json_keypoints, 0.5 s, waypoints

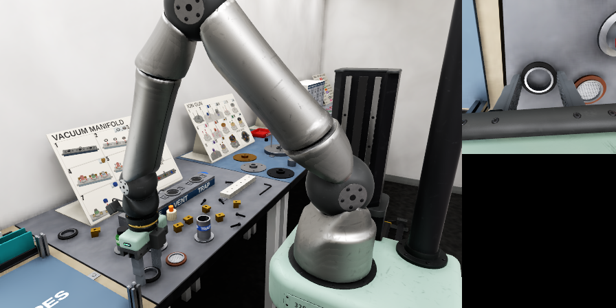R 178 -369 16, 0 0 -100, -99 -17 0, 50. Base. Camera 582 109 494, -81 -50 -31, -53 85 -1
{"arm": {"points": [178.5, -368.9, 136.4, 213.0, -362.6, 16.3, 143.7, -374.7, 16.4]}, "base": [0.0, 0.0, 0.000]}

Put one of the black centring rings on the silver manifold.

{"arm": {"points": [155.7, -395.5, 210.5, 185.7, -391.2, 90.5, 126.0, -400.2, 90.5]}, "base": [-0.2, 0.0, 0.000]}
